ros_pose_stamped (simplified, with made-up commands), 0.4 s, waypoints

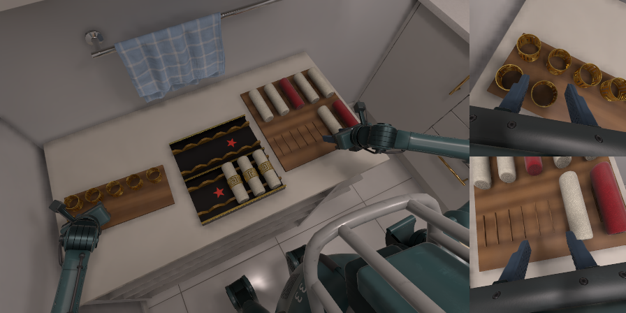R 448 -341 93, 58 0 -82, -2 -100 -1, 54. L 553 457 79, 63 11 -77, 17 -99 -1, 55. Base. Camera 168 171 893, 40 -20 -90, -44 -90 0
right_pose: {position: {x: 0.4477, y: -0.3405, z: 0.0932}, orientation: {x: -0.953, y: 0.011, z: -0.302, w: 0.002}}
right_gripper: {position: 0.0544}
left_pose: {position: {x: 0.5533, y: 0.4572, z: 0.0793}, orientation: {x: -0.936, y: -0.077, z: -0.341, w: 0.031}}
left_gripper: {position: 0.0551}
base: {forward: 0.0000, left: 0.0000, turn_left: 0.000}

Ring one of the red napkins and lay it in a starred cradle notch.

right_pose: {position: {x: 0.4643, y: -0.4711, z: 0.0833}, orientation: {x: -0.952, y: 0.013, z: -0.305, w: -0.006}}
left_pose: {position: {x: 0.5535, y: 0.4573, z: 0.0792}, orientation: {x: -0.936, y: -0.077, z: -0.341, w: 0.031}}
base: {forward: -0.0001, left: 0.0002, turn_left: 0.000}
